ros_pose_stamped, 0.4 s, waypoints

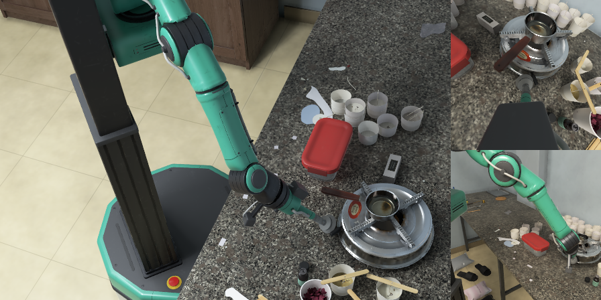R 282 -533 37, 60 -21 -77, -8 -97 21, 40. Camera -147 -1325 1402, 17 63 -76, 92 -37 -10
pose: {position: {x: 0.2824, y: -0.5331, z: 0.0373}, orientation: {x: 0.941, y: -0.003, z: 0.318, w: 0.113}}
gripper: {position: 0.0400}

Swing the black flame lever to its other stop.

pose: {position: {x: 0.2843, y: -0.5446, z: 0.0373}, orientation: {x: 0.941, y: -0.003, z: 0.319, w: 0.114}}
